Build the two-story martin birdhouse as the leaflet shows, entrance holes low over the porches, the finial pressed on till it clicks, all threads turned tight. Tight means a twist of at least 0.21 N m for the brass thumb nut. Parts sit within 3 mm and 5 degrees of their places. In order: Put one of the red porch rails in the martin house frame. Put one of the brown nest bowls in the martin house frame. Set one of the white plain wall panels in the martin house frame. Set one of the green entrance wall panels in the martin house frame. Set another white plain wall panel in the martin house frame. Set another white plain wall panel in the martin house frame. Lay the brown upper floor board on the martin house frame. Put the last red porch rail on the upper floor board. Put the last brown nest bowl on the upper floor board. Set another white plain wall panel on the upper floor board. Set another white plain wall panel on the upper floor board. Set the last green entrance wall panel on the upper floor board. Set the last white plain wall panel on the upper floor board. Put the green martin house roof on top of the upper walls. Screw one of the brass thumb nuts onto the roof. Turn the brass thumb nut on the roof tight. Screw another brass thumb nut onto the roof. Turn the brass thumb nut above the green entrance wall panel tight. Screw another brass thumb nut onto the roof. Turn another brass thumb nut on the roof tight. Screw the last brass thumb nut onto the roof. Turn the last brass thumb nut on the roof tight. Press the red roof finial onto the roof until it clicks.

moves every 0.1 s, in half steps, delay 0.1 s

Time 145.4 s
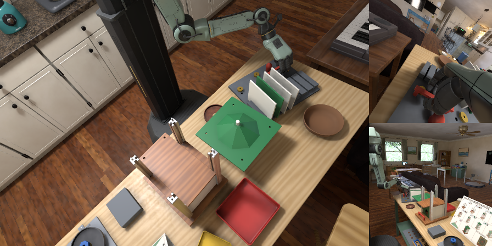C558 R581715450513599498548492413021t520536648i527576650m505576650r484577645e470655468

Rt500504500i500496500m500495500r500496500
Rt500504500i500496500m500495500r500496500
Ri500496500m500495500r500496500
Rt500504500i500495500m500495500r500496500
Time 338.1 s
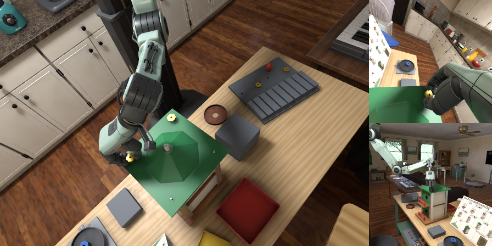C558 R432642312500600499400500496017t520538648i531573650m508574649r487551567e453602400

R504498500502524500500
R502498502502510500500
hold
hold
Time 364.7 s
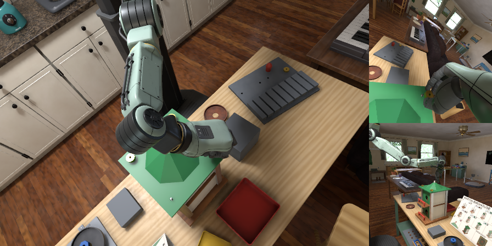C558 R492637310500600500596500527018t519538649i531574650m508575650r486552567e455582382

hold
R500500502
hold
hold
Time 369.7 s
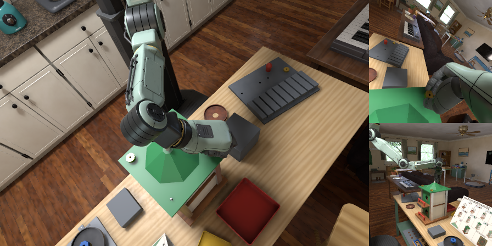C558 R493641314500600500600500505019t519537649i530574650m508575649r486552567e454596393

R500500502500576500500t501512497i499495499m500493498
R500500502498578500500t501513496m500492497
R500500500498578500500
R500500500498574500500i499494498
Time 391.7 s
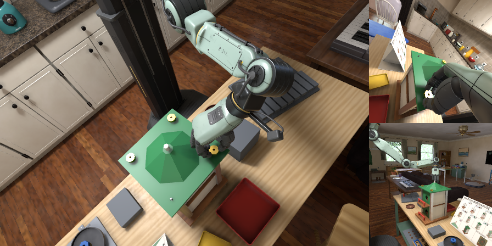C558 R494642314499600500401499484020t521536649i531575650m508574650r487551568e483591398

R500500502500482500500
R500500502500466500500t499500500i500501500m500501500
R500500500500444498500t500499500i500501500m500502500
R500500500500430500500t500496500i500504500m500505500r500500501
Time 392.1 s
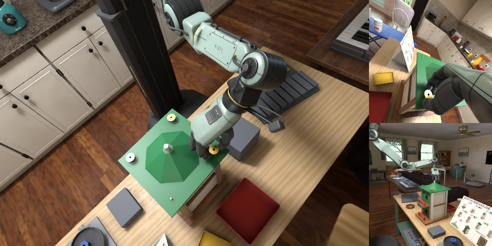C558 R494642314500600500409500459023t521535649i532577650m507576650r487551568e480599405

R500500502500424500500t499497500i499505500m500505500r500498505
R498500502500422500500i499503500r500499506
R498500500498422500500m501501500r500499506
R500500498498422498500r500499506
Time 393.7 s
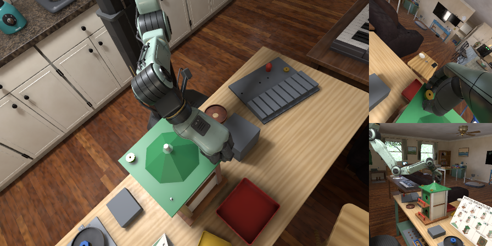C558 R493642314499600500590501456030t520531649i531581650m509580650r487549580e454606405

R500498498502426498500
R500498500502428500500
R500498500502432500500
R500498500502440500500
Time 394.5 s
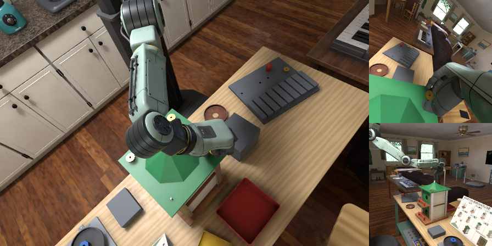C558 R493642314500600500591500541030t520531649i531581650m509580650r487549580e456582382

R500498502500488500500
hold
R500500500
hold
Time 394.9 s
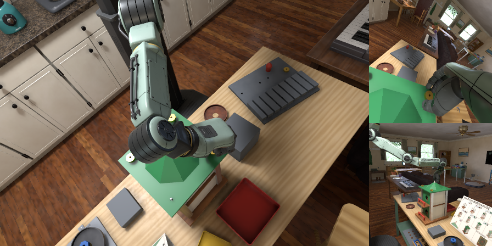C558 R493642314500600500587500549030t520531649i531581650m509580650r487549580e458577379

hold
R500500500500504500500t500504500i500496500m500496500
R500500500500508500500t500506500i500494500m500494500
R500500500500518500500t500506500i500494500m500494500
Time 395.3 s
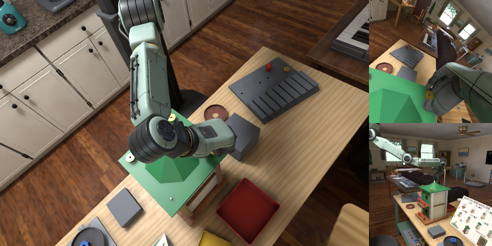C558 R493642314500600500589500546024t520535649i531578650m509578650r487549580e457578380

R500500500500528500500t500506500i500494500m500499500
R500500502500540500500t500505498i500497499m499497498r500500499
R500500502500552500500t501512496i499495498m499494497r500500496
R500502500500560500500t503518494i498493497m499491496
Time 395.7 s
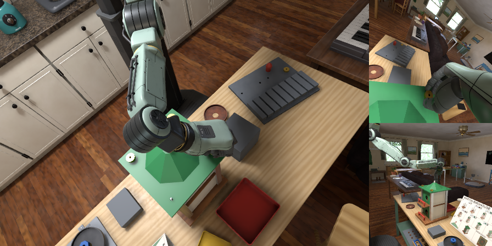C558 R493642314499600500598501518020t519537649i531575650m508576650r487549578e455590388

R500500500500568500500r500500496
R500500500498572500500t503517495i499491497m500492497r500500497
R500500500498574500500t502517495r500500497
R500498500498576500500r500500497
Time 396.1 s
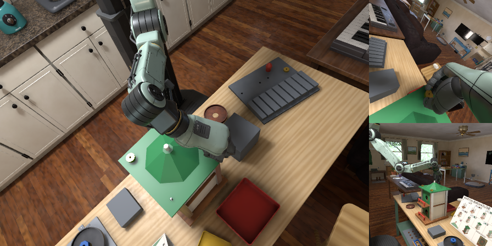C558 R493642314499600500596501471018t520538648i531575650m508575649r487549574e453601399

R500500502498578500500t501517495r500501497
R500500502500576500500
R500498502500572500500r500501497
R500500500500570502500
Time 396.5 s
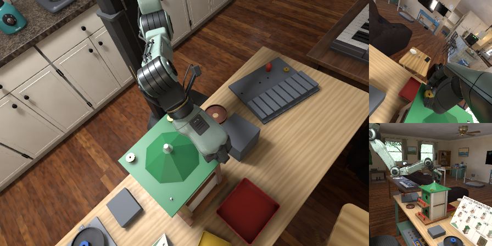C558 R493642314500600501559501419017t520538648i531575650m508575649r487550570e456612415

R500500500498570502500r500501497
R500498502498570502500
R500498502500570500500
R500500500500570500500
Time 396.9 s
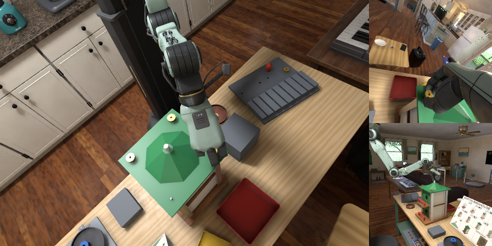C558 R494642314500600500509500400017t520538648i532575650m508575649r487551568e461614420

R500498500500570502500
R500498502500570502500
R500500500500572502500
R500498500500576502500
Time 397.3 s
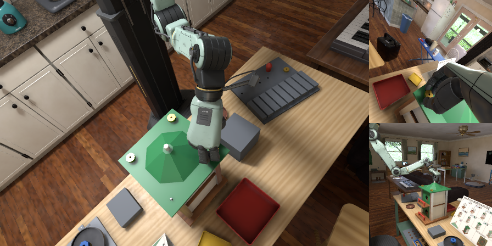C558 R494642314500600500462500407017t520538648i532575650m508575649r487551568e466613419

R498498502500578502500
R498500502500580502500
R500498502500578500500
R498498502500576500500t501515496m500493498r500501500
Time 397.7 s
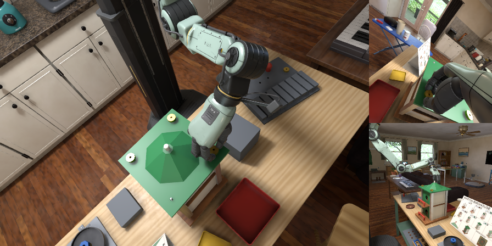C558 R494642314500600499413500451017t519538648i532575650m508575649r487551568e478601407

R498498502502562500500t502512497i498492498m500494499
R498498504502542502500t503514496m500493498
R498498502502524500500t505517495i497491497
Rt505515495i498492497m500494497
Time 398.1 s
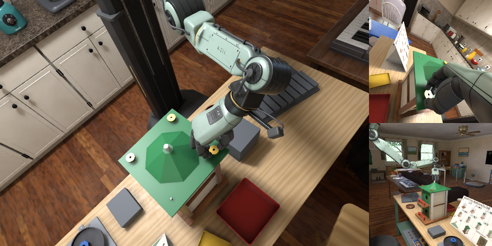C558 R494642314499600500402499483018t517537649i532575650m508574650r487552568e483593399

R500498502500502500500t506517495i498491497m499493497
R500498502t507518495
Rt507517495
Rt503508498i499496499m500497499
R500498500500498500500t499500500i500499500m501500500
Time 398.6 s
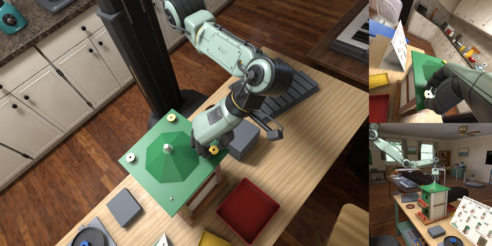C558 R494642314499600500401499484018t517537648i531575650m508574650r487552568e483591398

R500500500500492500500t500499500i500501500m501501500
R500500500500484498500t500499500m500501500
R500500502500466498500i500501500m500501500
R500500500500444500500t500499500i500501500m500502500
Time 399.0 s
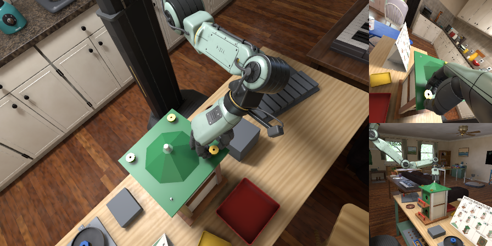C558 R494642314500600500405500470022t517535649i532577650m508576650r487552568e481596402

R500500500500430500500t500496500i500504500m500505500
R500500502500422500500i499504499m500504500
R498500502498420500500
R498500500498422500500t501499500i500501500m500501500r500498505
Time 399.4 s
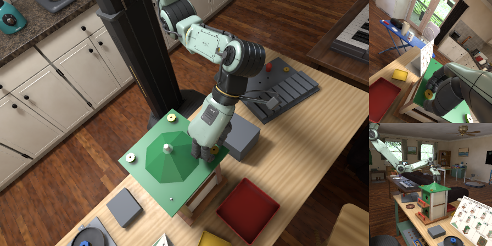C558 R494642314499600500436500423030t517532649i531581649m508580650r487552568e473608414

R498500500500424498500t502500500r500499506
R498500500500424498500t502500500r500499506
R498502500500426498500t502500500r500499506
R500502500500430498500i499500500r500499506
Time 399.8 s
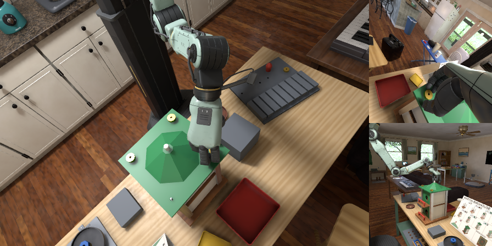C558 R494642314499600500489500401030t519532649i531581650m508581650r487550575e464614420

R500500498500430498500r500499505
R500500498500430498500
R498500498500432498500r500499501
R498500500502432498500
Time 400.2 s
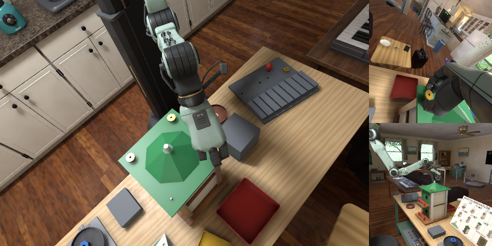C558 R494642314498600499541500409030t519532649i530581650m508581650r487549580e458614418

R500500500502432498500
R500500500502430498500
R498500500502430498500
R498498498502446498500
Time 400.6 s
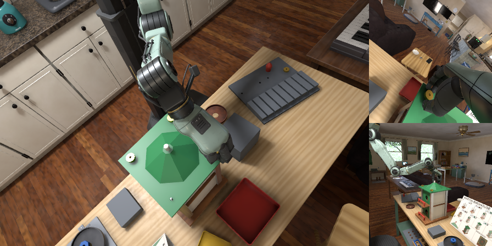C558 R493642314499600499581500442030t519532649i530581650m508581650r487548580e454609409

R500500498502466498500
R500500500502484498500
hold
R500498502502500500500
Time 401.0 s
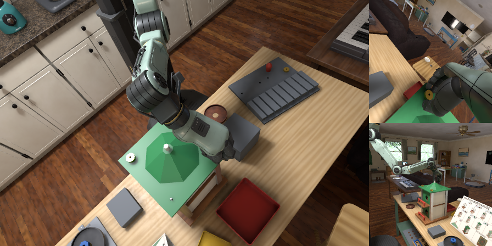C558 R493642314500600500590500456030t519532649i530581650m508581650r487548580e454606405

hold
hold
hold
R502500498t500503500i500497500m500496500
Rt500506500i500494500m500493500
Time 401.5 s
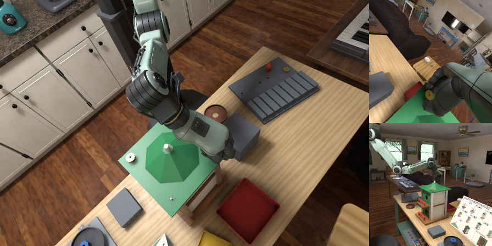C558 R493642314500600500590500456030t519532649i530581650m508581650r487548580e454606405

R502500500500502500500t500509500i500491500m500494500
R500500500500506500500t500501500i500495500m500494500
R500500500500518500500t500501500i501500500m500498499
R500502500500528500500t502515496i499494498m499492497r500500498
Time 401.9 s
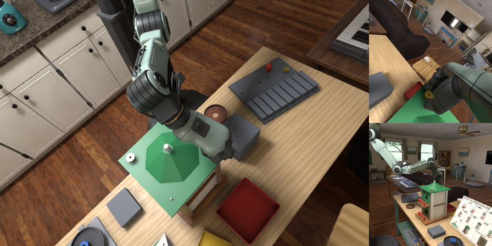C558 R494642314500600500588500452021t519535649i531575650m509575651r487548580e454607406

R500502502498540500500t503529490i498488496m499486494r500500496
R500500502498550500500t505538484i497483494m499482491
R500500500500556500500m499481491r500500496
R500500498500560500500t506536485i497484494m498479490r500500497
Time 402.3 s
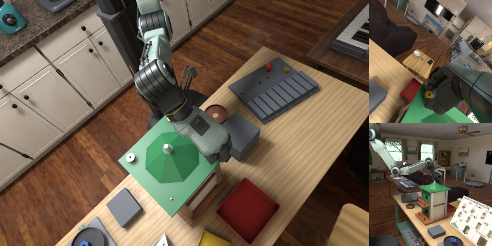C558 R494642314500600500568500426017t518538648i531572649m509576651r487548576e456612414

R500500498500562502500t508536485m498478489r500500497
R498500498500560502500r500501497
R498500498498558502500
R498500500498558502500t512535485m499479490r500501497
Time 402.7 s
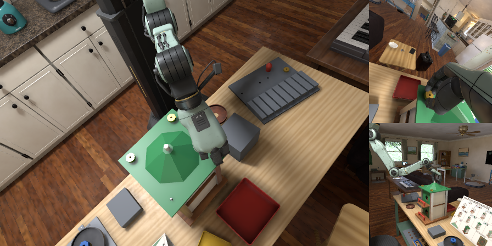C558 R494642314500600501528500404015t514539648i531572649m508575650r487549572e460614419

R498498500500554500500
R496498500500548500500t514535485i497485494r500501497
R496498500500530502500
Rt516535486r500501498
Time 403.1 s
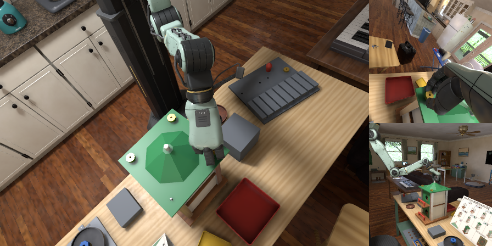C558 R494642314500600500492500400014t512540647i532571649m508575650r487550569e463614420

hold
hold
Rt509518494i498492497m500489495
Rt499500500i500499500m500499500
Rt500499500i500501500m500501500
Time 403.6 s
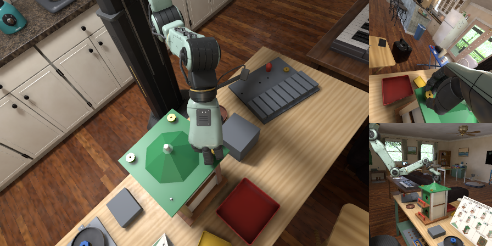C558 R494642314500600500490500401015t512539647i533571649m508576650r487551567e464614420

R496500500
Rt501500500i499501500
Rt501500500i499500500m500501500
Rt501496500i499504500m500505500r500500501
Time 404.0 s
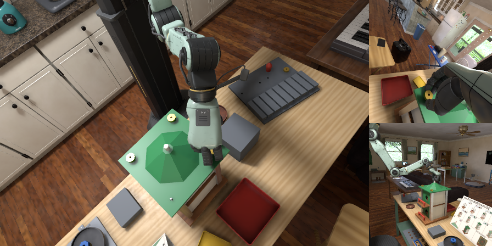C558 R494642314500600500489500401020t512537648i533575650m508576650r487551567e464614420

Rt504493500i499506499r500498506
Rt506494500i499507499r500497508
Rt505497501i499504500r500498508
Rt503500501i499501501r500500506
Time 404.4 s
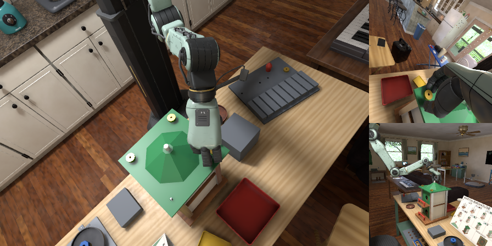C558 R493642314500600500489500401032t518531648i531582649m508581650r487548575e464614420

hold
Rt501501500r500500503
hold
Rr500500501
hold
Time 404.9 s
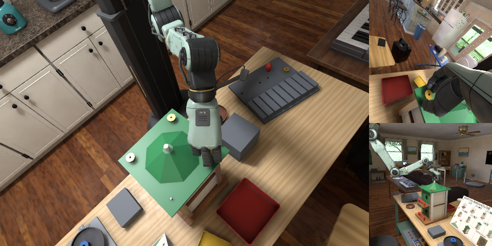C558 R494642314500600500490500401030t519532648i531581650m508581650r487548580e464614420

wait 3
R500500502500488500500
R500500500500474500500
R500500500500454498500
R500498500500438498500
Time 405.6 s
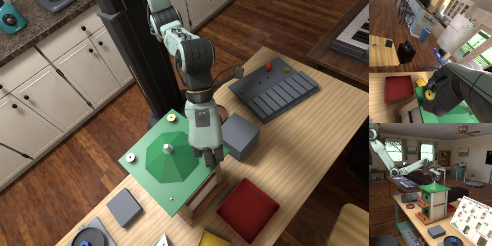C558 R494642314500600500510500400030t519532648i531581650m508581650r487548580e461614420

R498498498500432500500
R500500498500430500500
R500500498500430498500
R500500500502430498500
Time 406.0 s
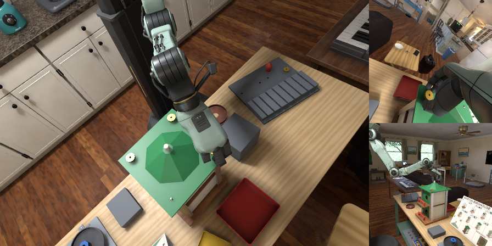C558 R494642314499600500553500415030t519532648i531581650m508581650r487548580e457613417

R500498500502428498500
R500498500500438498500
R500498498500458498500
R500500500502476498500
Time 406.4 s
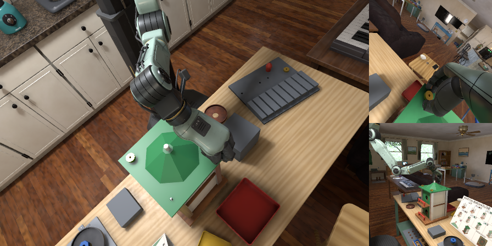C558 R494642313500600499588500452030t519532648i531581650m508581650r487548580e454607406

hold
hold
R500498500
hold
hold
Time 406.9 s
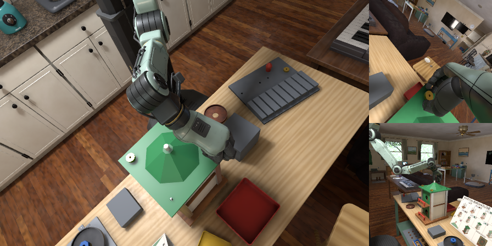C558 R494642314501600500590500456030t519532648i531581650m508581650r487548580e454606405

Rt500501500i500498500m500497499
R500498500500500502500t500505500i500494500m500493499
Rt500508500i500491500m500490500
R500500500500504500500t500510500i500494500m500495500
R500500500500512500500t500499500i500494500m500501500
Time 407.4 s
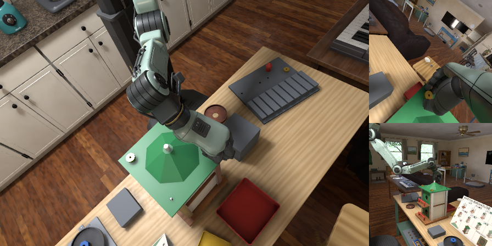C558 R494641314500600500590500455021t519535649i531574650m508575651r487548580e454606405

R500502500500520500500t501507498i499497499m500495498r500500499
R500502500500528500500t502521493i498490496m499488495r500500497
R500502500500534500500t503528490i498488495m499486494r500500496
R500500500498538500500t504526491
